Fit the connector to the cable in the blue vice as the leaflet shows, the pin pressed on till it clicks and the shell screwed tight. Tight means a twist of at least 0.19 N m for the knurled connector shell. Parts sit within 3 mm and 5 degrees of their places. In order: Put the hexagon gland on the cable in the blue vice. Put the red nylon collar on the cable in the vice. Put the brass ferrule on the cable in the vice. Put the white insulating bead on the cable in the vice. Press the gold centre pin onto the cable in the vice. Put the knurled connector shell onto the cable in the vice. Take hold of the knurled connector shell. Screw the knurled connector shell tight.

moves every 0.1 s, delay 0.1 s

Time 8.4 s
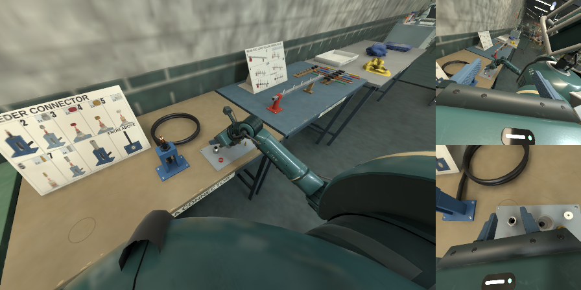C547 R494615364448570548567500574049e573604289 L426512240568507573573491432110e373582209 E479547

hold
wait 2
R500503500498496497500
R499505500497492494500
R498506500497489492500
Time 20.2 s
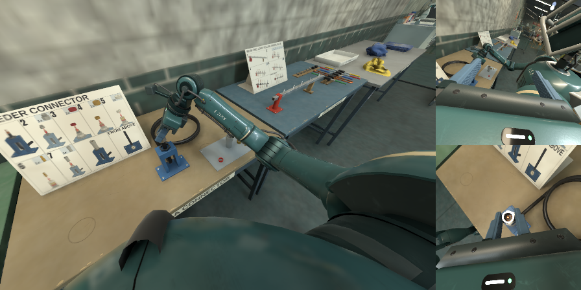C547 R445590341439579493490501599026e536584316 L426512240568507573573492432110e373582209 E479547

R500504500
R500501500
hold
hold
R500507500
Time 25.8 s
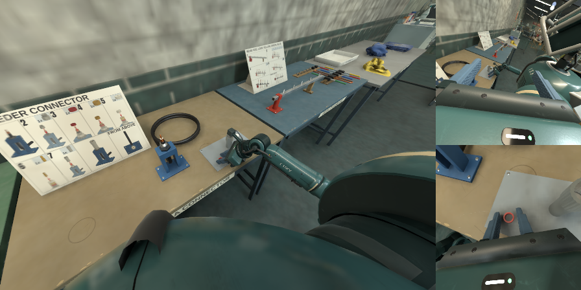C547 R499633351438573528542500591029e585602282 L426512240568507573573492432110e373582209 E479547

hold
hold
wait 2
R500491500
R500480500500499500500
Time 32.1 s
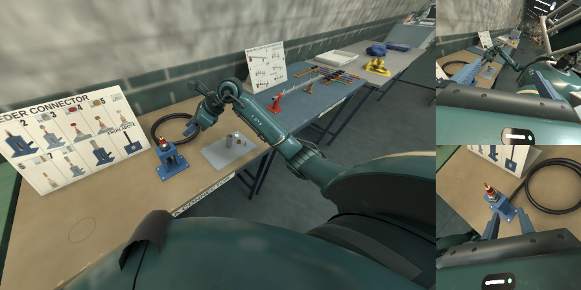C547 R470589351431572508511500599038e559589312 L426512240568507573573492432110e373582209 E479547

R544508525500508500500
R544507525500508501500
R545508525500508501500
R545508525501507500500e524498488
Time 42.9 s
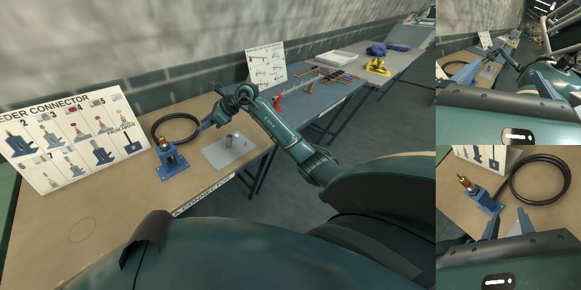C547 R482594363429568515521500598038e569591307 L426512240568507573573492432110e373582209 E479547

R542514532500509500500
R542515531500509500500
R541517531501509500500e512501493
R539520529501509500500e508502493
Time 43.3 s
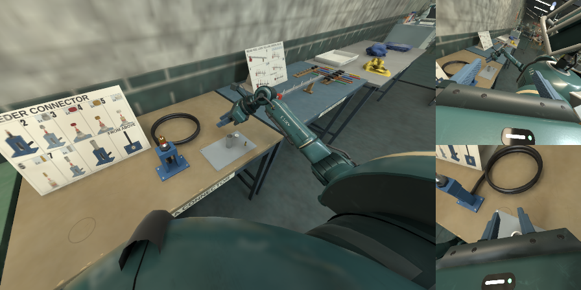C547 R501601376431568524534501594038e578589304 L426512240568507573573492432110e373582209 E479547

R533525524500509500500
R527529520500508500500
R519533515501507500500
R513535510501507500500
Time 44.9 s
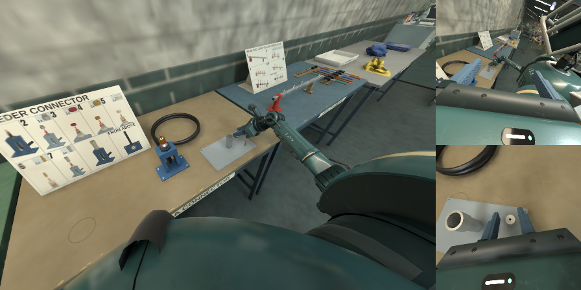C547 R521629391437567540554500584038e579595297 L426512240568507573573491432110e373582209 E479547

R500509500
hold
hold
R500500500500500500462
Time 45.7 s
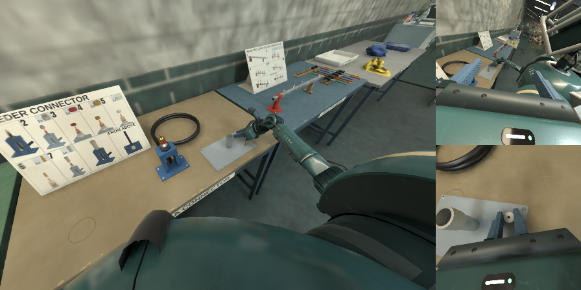C547 R521633391437567540554500584021e578596297 L426512240568507573573492432110e373582209 E479547

hold
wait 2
R500491500
R500481500500499500500e502497502
R499470499500496500500e503493506
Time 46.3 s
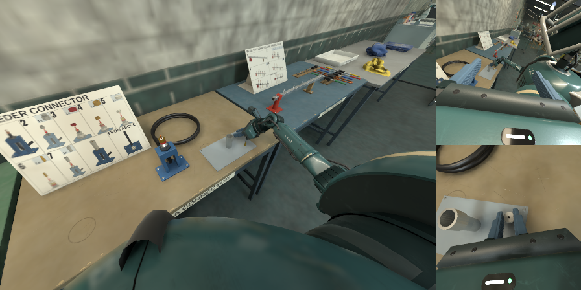C547 R521630391437567540553500585021e578595297 L426512240568507573573491432110e373582209 E479547

R496462497500493500500e505489509
R488458491500492500500e504489510
R477461483500491500500
R469468477500491500500
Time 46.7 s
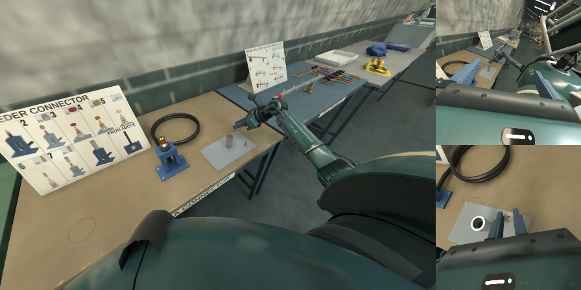C547 R517613388434567533545500589021e580592300 L426512240568507573573492432110e373582209 E479547

R464474474499492500500
R462477472499492501500
R461478472500492501500
R461479472500492500500e484502507
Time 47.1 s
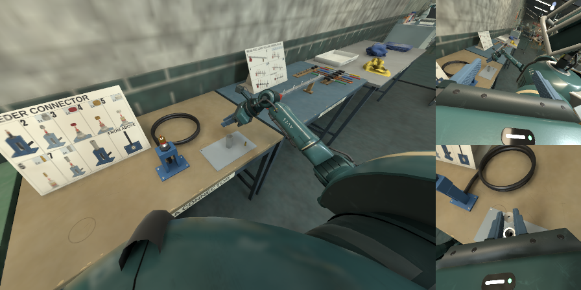C547 R501602376430567525533500594021e578590303 L426512240568507573573491432110e373582209 E479547

R461479472500492500500
R461478472500492500500
R462478472500492500500
R462479472500492501500
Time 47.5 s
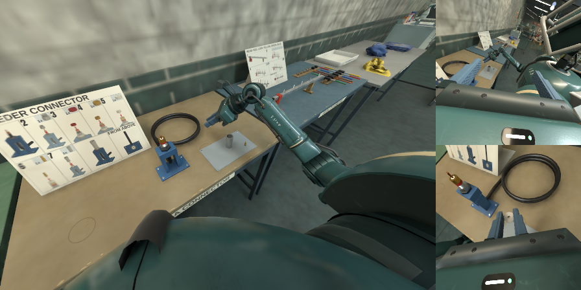C547 R483592364428567516522500598021e571590307 L426512240568507573573492432110e373582209 E479547

R461481472500492501500
R463485473500493500500
R465488474500493500500e473499507
R467490476500494500500e473500505
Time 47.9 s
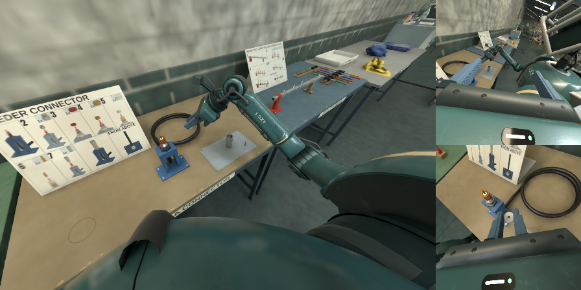C547 R467585352426567508511499599021e561589311 L426512240568507573573492432110e373582209 E479547

R470493477499494500500e476499504
R475496482500495500500
R481498487500496500500
R490499493
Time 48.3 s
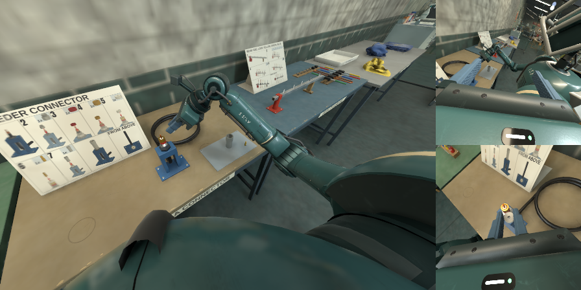C547 R454582343426567502502500600021e550588313 L426512240568507573573491432110e373582209 E479547

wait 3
R500500500
hold
hold
R492500499
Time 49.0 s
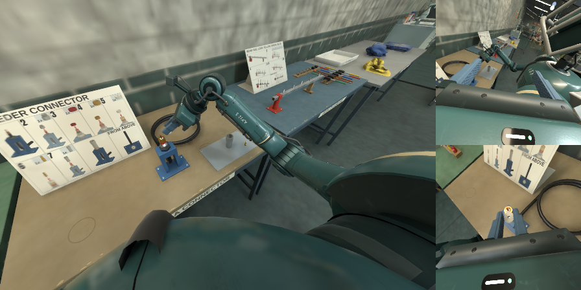C547 R453582342426567501501500600021e548588314 L426512240568507573573492432110e373582209 E479547

R485501498
R482502498
R485502499
R491503499
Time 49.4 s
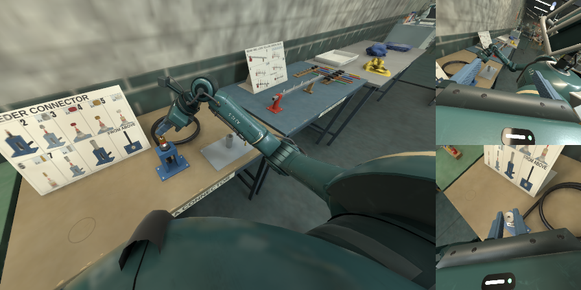C547 R446583342426567501501500600021e544587314 L426512240568507573573491432110e373582209 E479547

R497504499
R500505500
R500505500
R500505500499500500500
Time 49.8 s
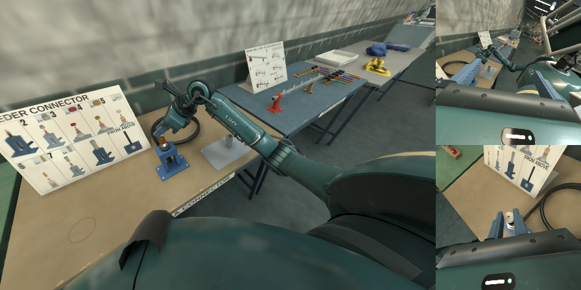C547 R445584342426567501501500600021e543588314 L426512240568507573573492432110e373582209 E479547

R500505500
hold
hold
hold
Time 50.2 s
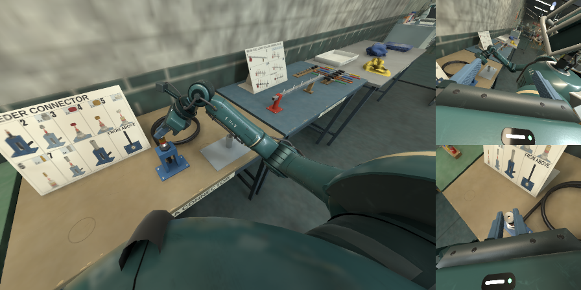C547 R445586341426567500501501600021e543588313 L426512240568507573573492432110e373582209 E479547

R500503500
R500507500
R500508500
R500507500
R500505500
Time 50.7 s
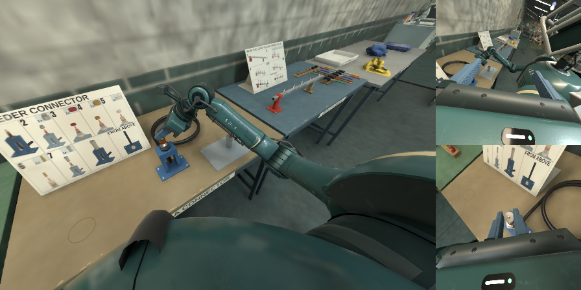C547 R445588341426567500501501600021e544589312 L426512240568507573573492432110e373582209 E479547

hold
hold
R500503500500500500517
hold
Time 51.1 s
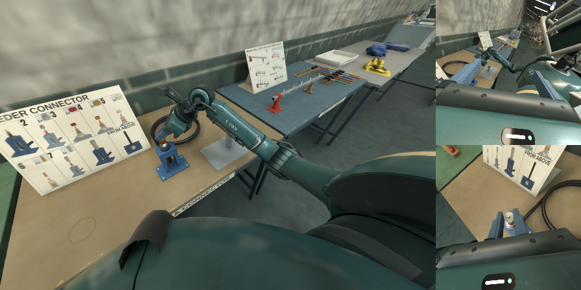C547 R445589342425567500501501600021e544590312 L426512240568507573573492432110e373582209 E479547

hold
R500499500
hold
hold
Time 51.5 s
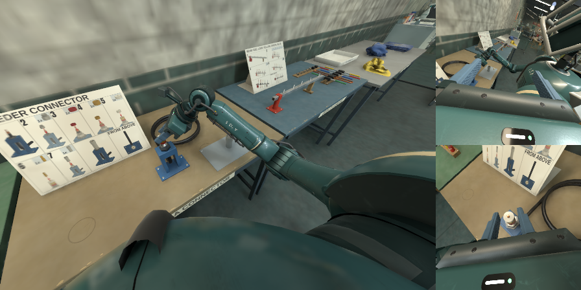C547 R445589342425567500501501600038e544590312 L426512240568507573573491432110e373582209 E479547

hold
R506494500
R514488501
R522486502e512498501
R528489505500502499500
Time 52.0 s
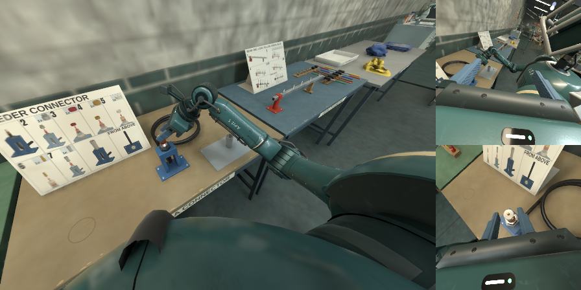C547 R448587342425567501501500600038e546589313 L426512240568507573573491432110e373582209 E479547

R534500510500505499500
R540512515499507499497
R542518518499508500500
R542519520500509499500e534508485
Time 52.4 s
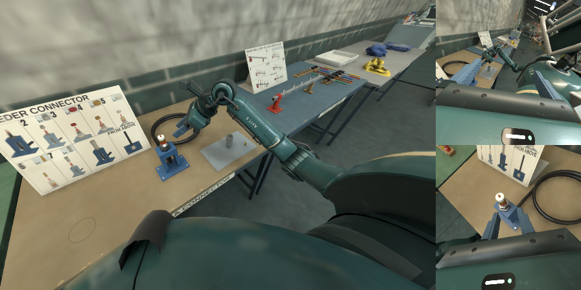C547 R463587346426568505508501600035e558590311 L426513240568507573573492432110e374582209 E479547

R542520520500509499500e532507483
R542521519500509499496e532505483
R542521519500509499500e531502483
R543520519500509499500e529501482
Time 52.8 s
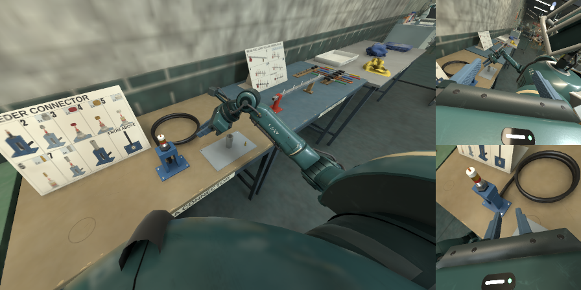C547 R482595354428568515522501598031e572593303 L426512240568507573573492432110e373582209 E479547

R543520520500509499500
R543521520500509499497
R542521519500509499500
R542521518500509499500
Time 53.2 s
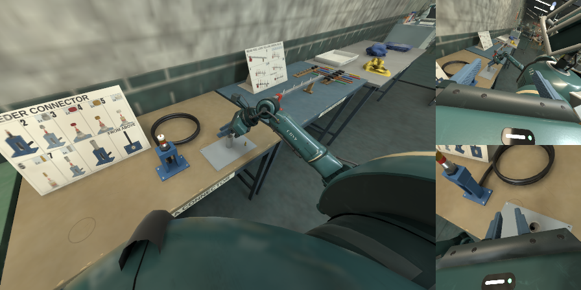C547 R501604362432569525535500594028e584593295 L426512240568507573573492432110e373582209 E479547

R541522518500509499500
R538523517500509499500e511501486
R533524515500508499500
R528523513500507499500
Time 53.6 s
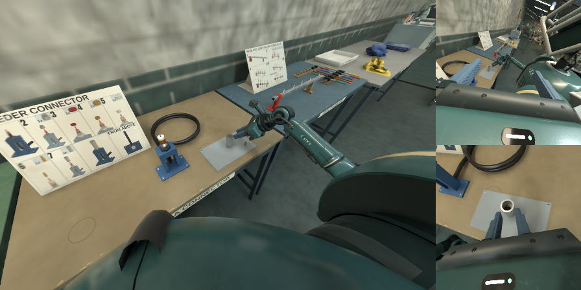C547 R519614370437570534547500588028e592592289 L426512240568507573573492432110e373582209 E479547

R522519510500506499500
R516515507500505499500
R508509504
R502503501
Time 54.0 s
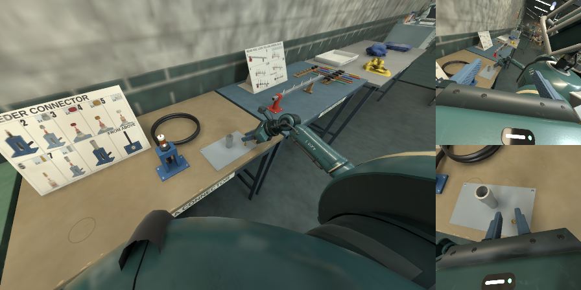C547 R529623374441570539555500584028e594593285 L426512240568507573573492432110e373582209 E479547

hold
hold
hold
R500507500
R500514499
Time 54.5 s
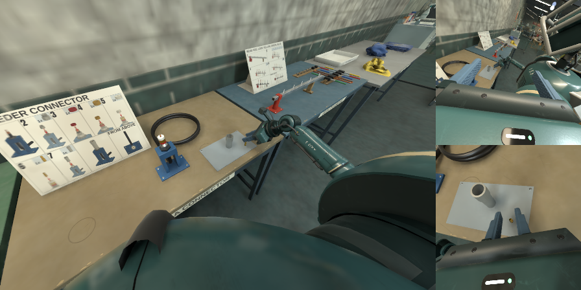C547 R530623375441571539555500583028e594593285 L426512240568507573573491432110e373582209 E479547

R500517499
R500517500
R500514500
R500510500
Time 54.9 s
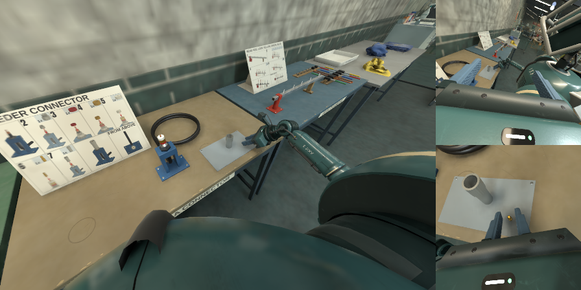C547 R530630374441571539555500583028e592595284 L426512240568507573573492432110e373582209 E479547

R500505500
hold
hold
R500500500500500500472
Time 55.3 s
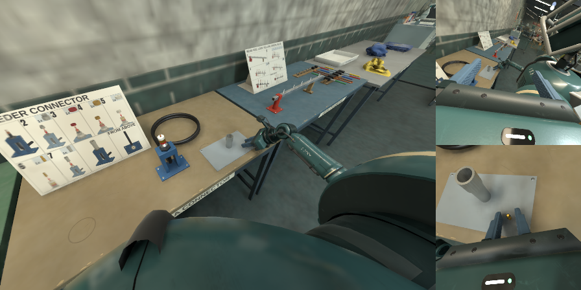C547 R530633374441571539555500583028e592595284 L426512240568507573573492432110e373582209 E479547

hold
hold
hold
hold
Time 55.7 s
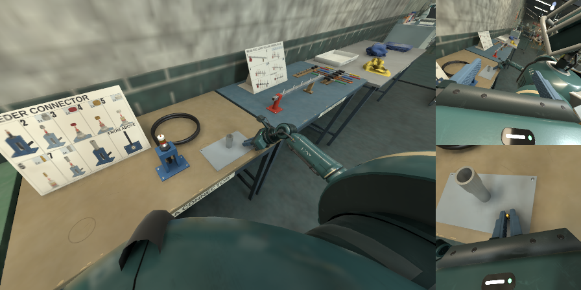C547 R530633374441571540555500583008e592595284 L426512240568507573573492432110e373582209 E479547

hold
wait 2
R500495500
R500489500
R500483500500499500500
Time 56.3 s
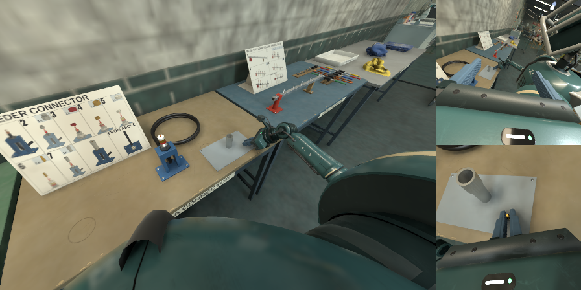C547 R530632374441571539555500583008e592595284 L426512240568507573573491432110e373582209 E479547

R499480500500498500500
R497471499500495501500e503493508
R494462497500492500500e502490511
R482461491500491500500
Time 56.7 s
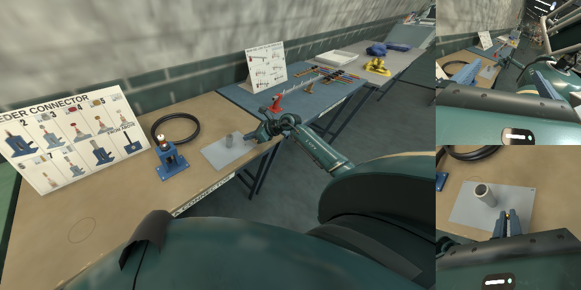C547 R529620374439570536551500586008e594592286 L426512240568507573573491432110e373582209 E479547

R470465487500492500500
R462472484499492500500
R459476483499492500500
R458479482500492501500
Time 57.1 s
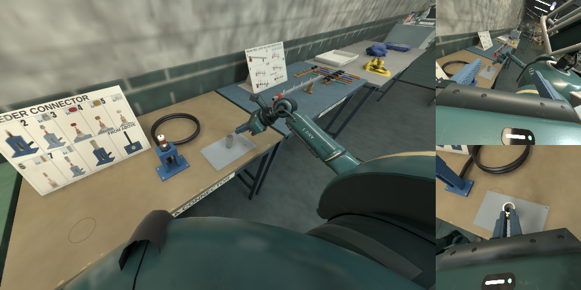C547 R515606368435571528539500592008e592589292 L426513240568507573573492432110e374582209 E479547

R457479482500492501500
R457479481500492500500e475503518
R457479481500492500500e472502518
R458479482500492500500e471500518
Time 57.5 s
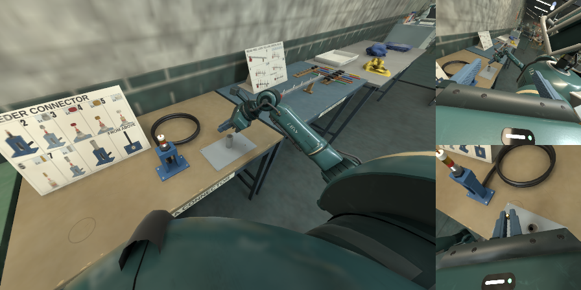C547 R496597360432571520528500596008e583590300 L426512240568507573573492432110e373582209 E479547

R458479482500492500500
R457480482500492501500
R457482482500492501500
R459485482500493500500
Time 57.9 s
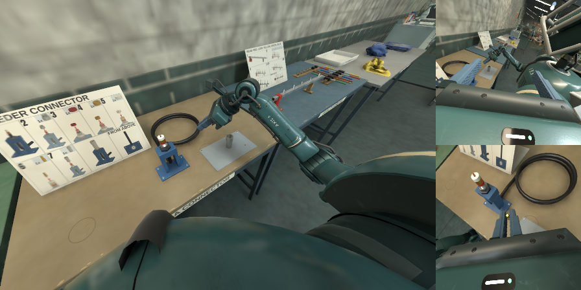C547 R477588352430570511516500599008e569589308 L426513240568507573573492432110e373582209 E479547

R462488483500494500500
R464491484500493500500
R467494485500493500500
R473496488500495500500e476499503
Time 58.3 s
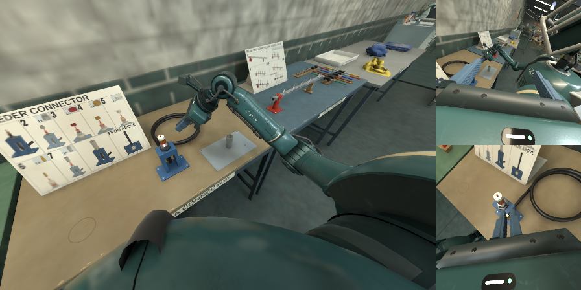C547 R460583345429571504505500600008e556587314 L426513240568507573573492432110e373582209 E479547

R480498491500497501500
R489499495
hold
hold
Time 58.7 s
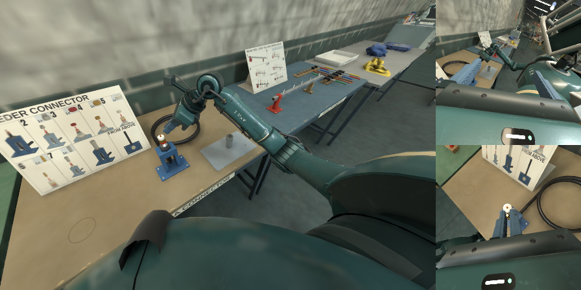C547 R453582342429570501501500600008e548586315 L426512240568507573573491432110e373582209 E479547

hold
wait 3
R491501500
R483501499
R481502498
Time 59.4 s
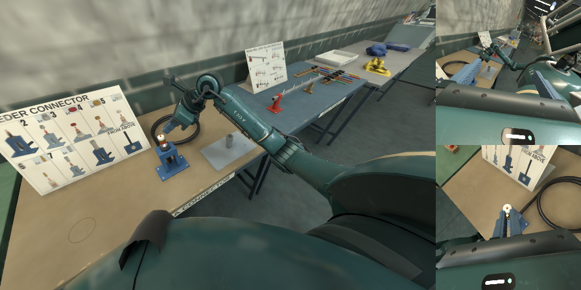C547 R451582342429570501501500600008e547586315 L426512240568507573573492432110e373582209 E479547

R485502499
R491503499
R497505499
R500506500
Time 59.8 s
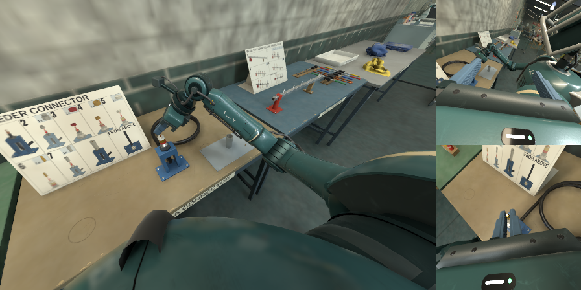C547 R445583342429570501501500600008e542585315 L426512240568507573573492432110e373582209 E479547

R500506500
R500506501
R500507501
R500506501500500499500
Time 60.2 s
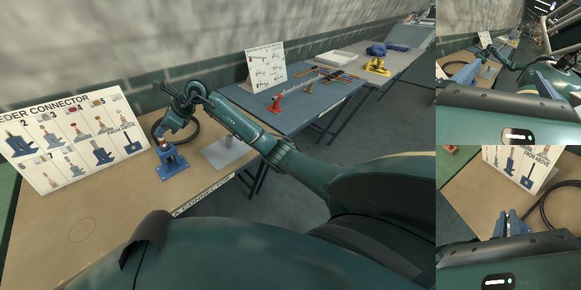C547 R445585342429570501501500600008e542586315 L426512240568507573573492432110e373582209 E479547

R500506501
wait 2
R500507501
R500509501
R500510501
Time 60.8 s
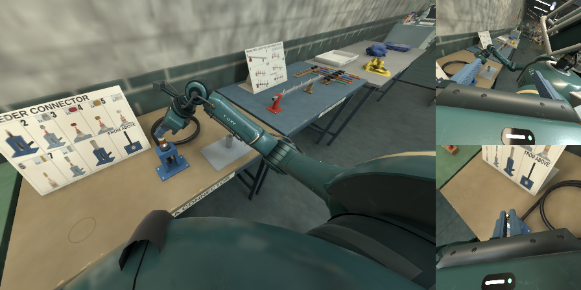C547 R445586342428570501501500600008e542586315 L426512240568507573573492432110e373582209 E479547

R500511501
hold
hold
R500505501
R500503501
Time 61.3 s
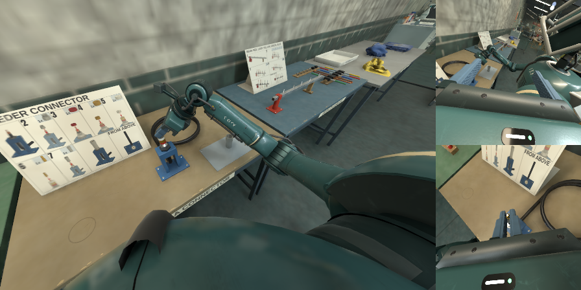C547 R445587342428570501501500600008e543587314 L426512240568507573573492432110e373582209 E479547

R500501501
R500499501
hold
hold
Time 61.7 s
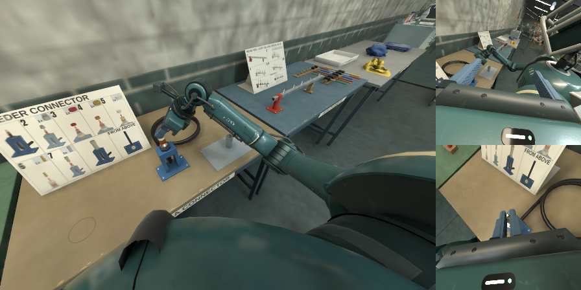C547 R445587342429571501501500600008e543586315 L426512240568507573573492432110e373582209 E479547

R500499501500500500518
hold
R500499500
hold
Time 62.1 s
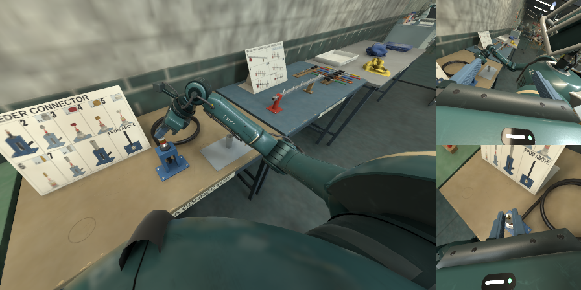C547 R445587342429571500501500600021e542586315 L426512240568507573573492432110e373582209 E479547

hold
hold
R506494500
R513488500
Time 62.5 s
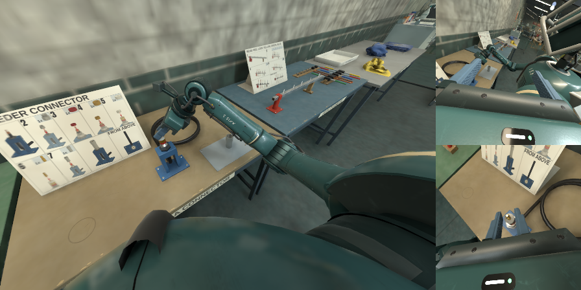C547 R445586342429571500501500600026e542586315 L426512240568507573573492432110e373582209 E479547

R521487503500500499500
R527490506500499497506e514495504
R534503512501498491500e516493505
R538517517501497486507e517490506
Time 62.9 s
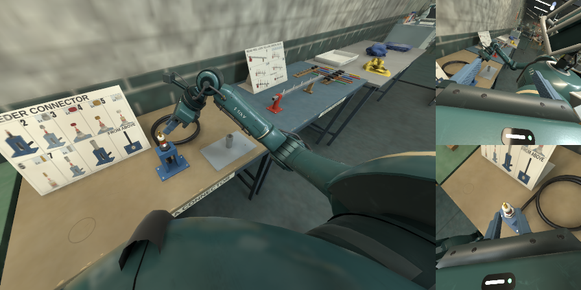C547 R455581344432573500500500600032e548584316 L426512240568507573573492432110e373582209 E479547

R540524521501496484500e517490505
R540526522502496484505
R540527522502497483500
R541526522502497483505
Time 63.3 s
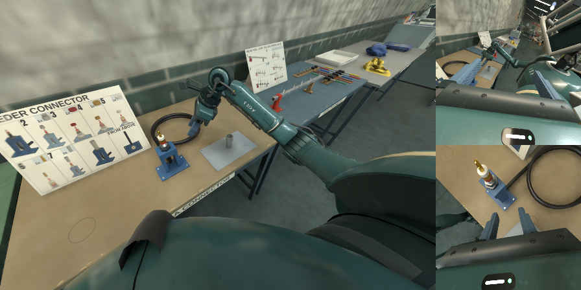C547 R473592352451587499495498600042e555580318 L426512240568507573573492432110e373582209 E479547

R541525522501497484500
R541525522501497484505
R540524522502497485500
R539522521502497485500
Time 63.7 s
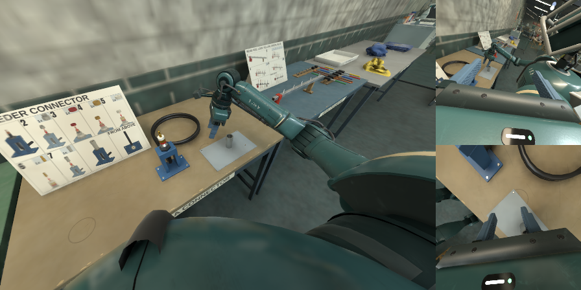C547 R491603362474597499490499599052e561576320 L426512240568507573573492432110e373582209 E479547

R537519520501497486500
R532516518501497487500e501496502
R526512514502498489500
R519508510501498492500
